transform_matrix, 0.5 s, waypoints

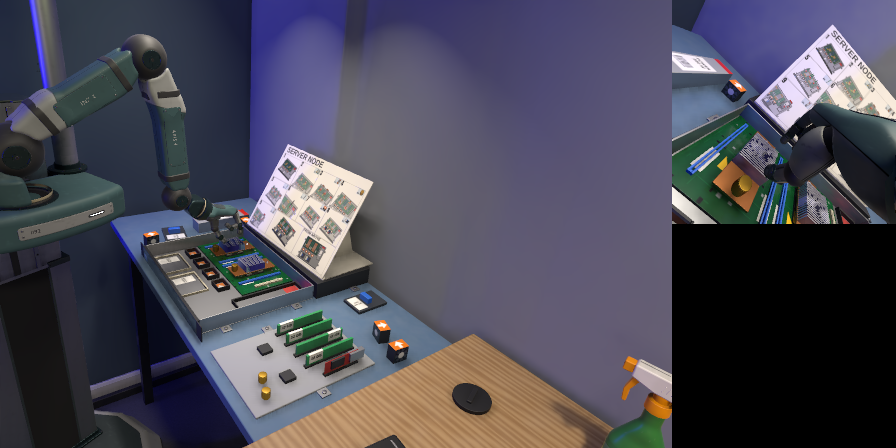R 199 495 924, 10 30 -95, 28 91 31, 24, tips 15 20 124, 15 75 125, 6 43 74. Base. Camera 1090 -451 1548, -45 80 -40, 85 52 9
matrix: -0.956 0.279 0.095 0.199 0.295 0.909 0.296 0.495 -0.004 0.311 -0.950 0.924; gripper: 0.024; thumb: 0.015 0.020 0.124; index: 0.015 0.075 0.125; middle: 0.006 0.043 0.074
base: 0.000 0.000 0.000

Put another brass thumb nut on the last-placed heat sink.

matrix: -0.933 0.331 0.144 0.241 0.358 0.898 0.257 0.463 -0.044 0.291 -0.956 0.939; gripper: 0.015; thumb: 0.015 0.026 0.124; index: 0.015 0.068 0.125
